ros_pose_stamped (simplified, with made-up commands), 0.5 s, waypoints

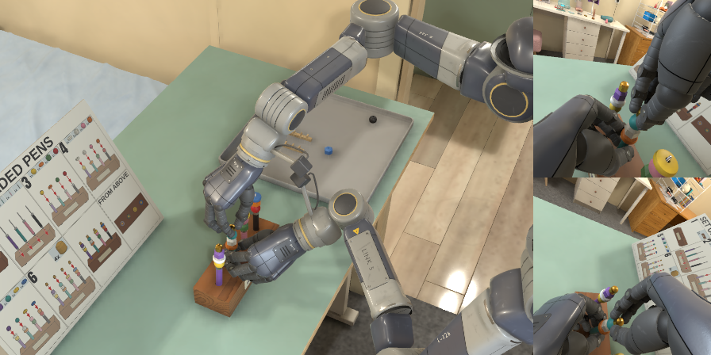R 556 -34 157, -1 0 -100, 77 64 -1, 6, tips 14 36 124, 24 56 126, 6 58 125, -10 40 63, -21 39 57. L 558 -33 86, 74 -36 -57, -43 -90 0, 4, tips 15 -38 124, 22 -56 125, 4 -59 124, -12 -53 122, -27 -55 109. Base. Camera 393 808 1111, 9 -71 -70, -99 -12 0
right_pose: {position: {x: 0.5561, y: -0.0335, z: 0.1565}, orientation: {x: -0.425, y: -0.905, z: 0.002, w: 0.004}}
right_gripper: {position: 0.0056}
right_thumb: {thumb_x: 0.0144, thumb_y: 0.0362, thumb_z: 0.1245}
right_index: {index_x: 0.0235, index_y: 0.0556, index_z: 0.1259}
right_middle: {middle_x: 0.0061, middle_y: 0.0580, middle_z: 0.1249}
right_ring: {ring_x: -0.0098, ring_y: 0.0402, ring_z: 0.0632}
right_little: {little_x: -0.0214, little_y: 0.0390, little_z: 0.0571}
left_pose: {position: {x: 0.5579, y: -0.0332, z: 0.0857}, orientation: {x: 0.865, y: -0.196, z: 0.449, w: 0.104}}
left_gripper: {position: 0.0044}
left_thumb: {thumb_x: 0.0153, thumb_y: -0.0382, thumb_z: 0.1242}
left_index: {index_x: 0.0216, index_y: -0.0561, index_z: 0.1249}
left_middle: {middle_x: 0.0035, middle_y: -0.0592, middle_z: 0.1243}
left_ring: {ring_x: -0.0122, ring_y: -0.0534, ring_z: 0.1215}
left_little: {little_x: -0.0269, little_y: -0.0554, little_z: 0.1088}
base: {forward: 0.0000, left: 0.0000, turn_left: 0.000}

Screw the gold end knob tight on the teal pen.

right_pose: {position: {x: 0.5566, y: -0.0325, z: 0.1561}, orientation: {x: -0.783, y: -0.622, z: 0.000, w: 0.006}}
right_gripper: {position: 0.0000}
right_thumb: {thumb_x: 0.0154, thumb_y: 0.0397, thumb_z: 0.1236}
right_index: {index_x: 0.0231, index_y: 0.0543, index_z: 0.1256}
right_middle: {middle_x: 0.0063, middle_y: 0.0567, middle_z: 0.1247}
right_ring: {ring_x: -0.0098, ring_y: 0.0408, ring_z: 0.0617}
right_little: {little_x: -0.0213, little_y: 0.0395, little_z: 0.0560}
left_pose: {position: {x: 0.5577, y: -0.0328, z: 0.0855}, orientation: {x: 0.865, y: -0.195, z: 0.450, w: 0.104}}
left_gripper: {position: 0.0000}
left_thumb: {thumb_x: 0.0162, thumb_y: -0.0547, thumb_z: 0.1182}
left_index: {index_x: 0.0207, index_y: -0.0474, index_z: 0.1216}
left_middle: {middle_x: 0.0045, middle_y: -0.0516, middle_z: 0.1213}
left_ring: {ring_x: -0.0122, ring_y: -0.0535, ring_z: 0.1215}
left_little: {little_x: -0.0277, little_y: -0.0552, little_z: 0.1089}
base: {forward: -0.0002, left: -0.0001, turn_left: 0.000}
